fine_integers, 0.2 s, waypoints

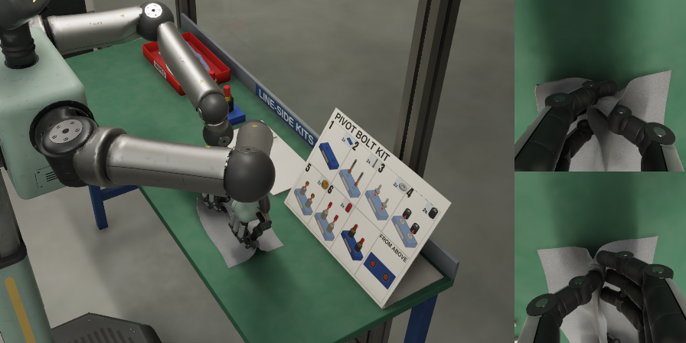R 437 -279 48, -1 1 -100, -100 6 1, 0, tips 0 -7 143, 23 6 144, 0 11 146, -23 5 144. L 445 -100 18, -1 1 -100, 100 -5 -1, 2, tips 0 6 141, 23 8 143, 0 -14 146, -23 3 145. Base. Camera -146 -1272 1224, 40 66 -64, 86 -52 0
43660,-27885,4839,21488,-22879,-253,17,0,-686,14259,2303,556,14414,0,1101,14628,-2303,498,14432,44508,-9979,1789,-22637,-21567,95,186,0,568,14080,2303,820,14260,0,-1388,14635,-2303,262,14475,0,0,0

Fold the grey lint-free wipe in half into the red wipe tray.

43787,-27987,5218,21480,-22882,-267,0,0,33,13893,2303,523,14341,0,354,14378,-2303,368,14373,44830,-9962,1886,-22599,-21629,-5,23,0,-335,13644,2303,939,14179,0,-6,14207,-2303,1062,14175,-2,-32,-1
